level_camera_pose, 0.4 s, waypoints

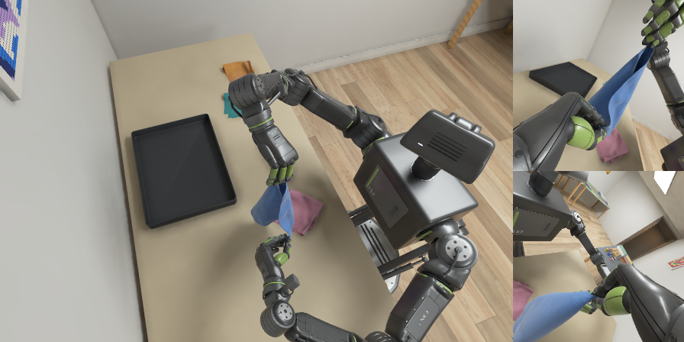R 59 662 391, -4 97 -25, 73 -14 -67, 0, tips 12 40 125, 21 49 125, 4 47 125, -12 47 122, -28 49 109. L 83 851 294, 55 43 72, 78 3 -62, 0, tips 15 -36 124, 20 -50 125, 4 -46 125, -13 -47 122, -28 -49 110. Base. Camera 1835, 0 85 52, 100 0 0
R515665348496597475573486433000t500500500i500500500m500500500r500500500l500500500 L521713324555543572578503438000t500500500i500500500m500500500r500500500l500500500 B500500500

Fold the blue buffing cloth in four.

R511668347493597479550485415000t505520492i499489495m500495498r500501500l500501500 L520709317542554573585505448000t502484494i500509497m500504498
